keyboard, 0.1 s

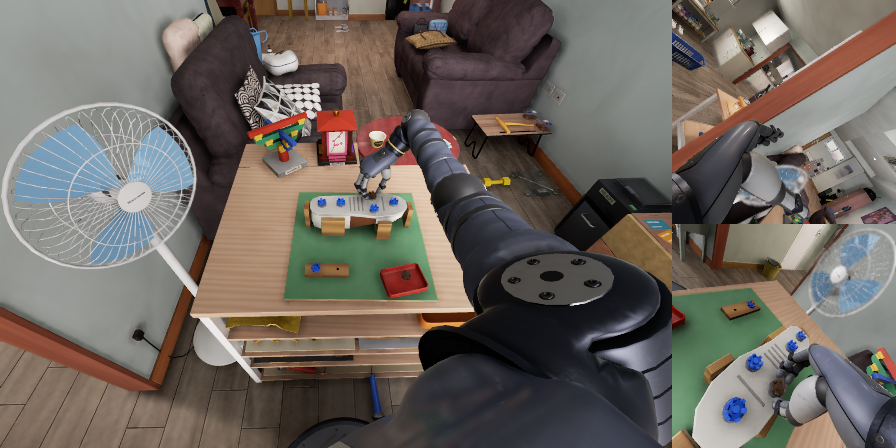R 110 574 632, 0 100 0, -96 0 -29, 27, tips 12 26 124, 25 69 125, 5 67 125, -10 42 57, -22 40 52. L -581 175 -5, 36 -13 93, 93 -3 -36, 96, tips 15 12 123, 21 -106 124, 4 -106 125, -13 -107 122, -28 -104 102. Base. Head -37 49. Camera 1467, 0 75 66, 100 0 0

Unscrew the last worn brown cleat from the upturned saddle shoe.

R> z2 ring 0 0 -1 little 0 0 -1
